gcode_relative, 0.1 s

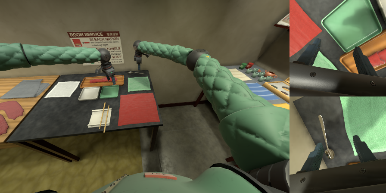R 1046 -56 933, 17 -2 -99, -98 7 -17, 63. L 807 192 948, 1 0 -100, 77 64 0, 70. Base. Head -7 46. Camera 143 3 1432, 69 -9 -72, -12 -99 1

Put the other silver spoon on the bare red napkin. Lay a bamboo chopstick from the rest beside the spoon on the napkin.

T1 G91 G1 X4.0 Y3.9 Z-2.4 A-0.2 B-1.0 C-0.3 S57.0
T2 G91 G1 X-15.6 Y6.2 Z-1.2 A0.0 B-0.1 C3.1 S63.5
